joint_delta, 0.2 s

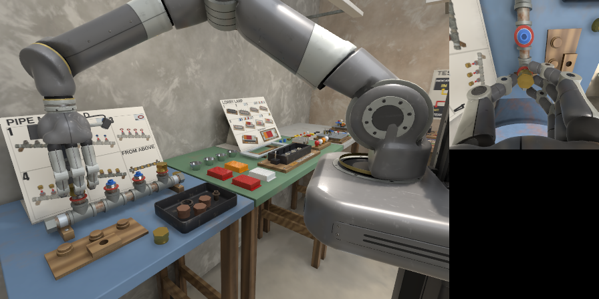R joints 1 49 35 74 -50 77 -147, 687 218 968, 0 0 -100, -94 33 0, 28, tips 0 -24 175, 30 16 176, 0 27 178, -30 16 176. Torso joints 758. Base. Camera 119 510 1199, 45 -85 -27, -88 -47 -1

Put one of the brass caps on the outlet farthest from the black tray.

R477490458501539487736485t500509497i500500500m500485496r500500500 B500500500
